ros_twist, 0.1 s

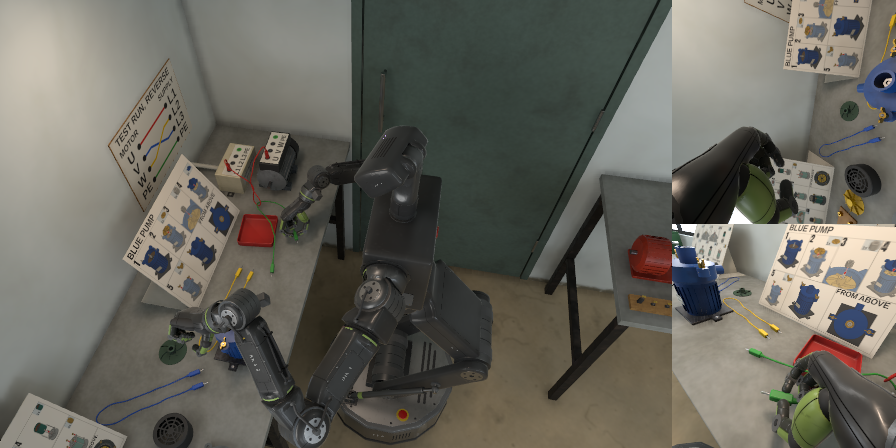R 375 -148 839, -18 46 -87, 93 36 0, 1, tips 18 36 106, 19 59 107, 7 45 62, -10 43 55, -22 42 50. L 442 417 1171, 28 50 -82, -87 49 0, 8, tips 17 -30 106, 18 -64 108, 6 -43 75, -10 -40 66, -21 -39 60. Base. Camera -5 792 2220, 15 -59 -80, -98 -21 -3

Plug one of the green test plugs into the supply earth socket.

right_twist: {linear: {x: -0.055, y: -0.178, z: -0.018}, angular: {x: -0.06, y: -0.01, z: 0.32}}
right_gripper: {position: 0.000}
right_thumb: {thumb_x: 0.006, thumb_y: 0.021, thumb_z: -0.011}
right_index: {index_x: 0.010, index_y: -0.020, index_z: -0.010}
right_middle: {middle_x: 0.000, middle_y: 0.000, middle_z: 0.000}
right_ring: {ring_x: 0.000, ring_y: 0.000, ring_z: 0.000}
right_little: {little_x: 0.000, little_y: 0.000, little_z: 0.000}
left_twist: {linear: {x: 0.000, y: 0.000, z: 0.000}, angular: {x: 0.00, y: 0.00, z: 0.00}}
left_gripper: {position: 0.008}
left_thumb: {thumb_x: 0.000, thumb_y: 0.000, thumb_z: 0.000}
left_index: {index_x: 0.000, index_y: 0.000, index_z: 0.000}
left_middle: {middle_x: 0.000, middle_y: 0.000, middle_z: 0.000}
left_ring: {ring_x: 0.000, ring_y: 0.000, ring_z: 0.000}
left_little: {little_x: 0.000, little_y: 0.000, little_z: 0.000}
cmd_vel: {linear: {x: 0.000, y: 0.000}, angular: {z: 0.00}}
